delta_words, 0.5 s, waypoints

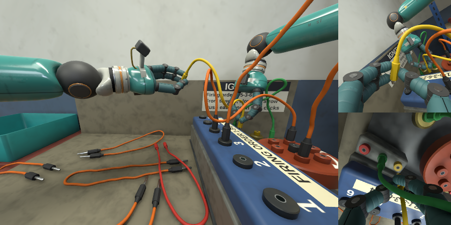R 235 103 362, -24 96 -15, 53 0 -85, 0, tips 0 -4 143, 12 5 145, -12 15 147. L 35 -17 338, 89 -3 45, 38 58 -72, 8, tips 0 13 145, 12 -11 147, -12 -13 146. Base. Head -4 13. Camera 1073, 0 23 97, 100 0 0

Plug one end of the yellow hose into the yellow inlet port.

R left 1 down 18 away 1 tipnear 3 ccw 1 tipright 3t500511494i500514505m500479491 L right 0 close 8t500490496i500509496m500508497 B500500500
